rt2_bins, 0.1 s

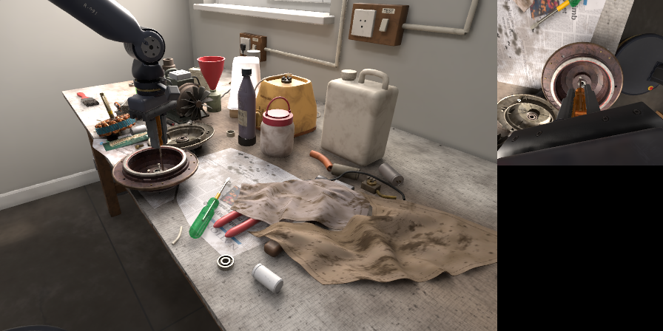R 583 9 126, 0 0 -100, -88 -48 0, 19. Base. Camera 348 -702 461, 50 71 -49, 82 -58 0

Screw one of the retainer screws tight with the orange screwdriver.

0 128 128 128 128 127 174 255 128 128 128
